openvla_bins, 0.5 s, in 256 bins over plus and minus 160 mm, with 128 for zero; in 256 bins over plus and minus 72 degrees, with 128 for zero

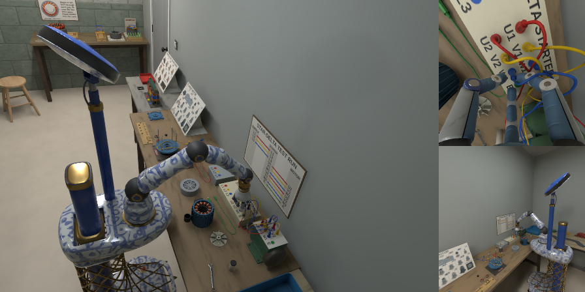R 123 338 1598, -4 76 65, 86 36 -37, 22, tips 0 -19 147, 16 9 147, -17 9 147. Base. Camera 1302, 11 -80 -59

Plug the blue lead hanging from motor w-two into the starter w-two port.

128 128 128 128 128 128 17 128 134 128 125 126 128 133 125 128 128 128 128
